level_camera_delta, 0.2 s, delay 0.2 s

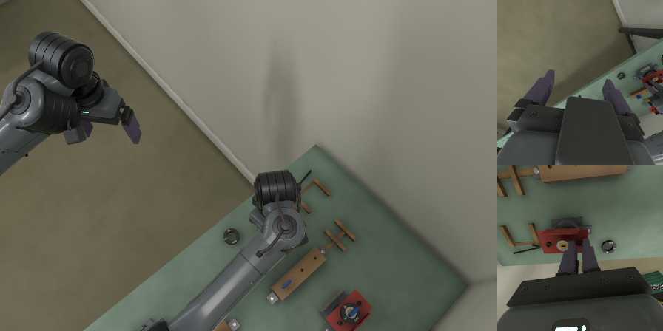R 48 815 246, 0 100 0, -69 0 -72, 14. L -283 617 377, 0 100 0, 99 0 -16, 94. Base. Camera 910, 0 90 44, 100 0 0

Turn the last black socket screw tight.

R501499500499393500500 L500500500 B500500500
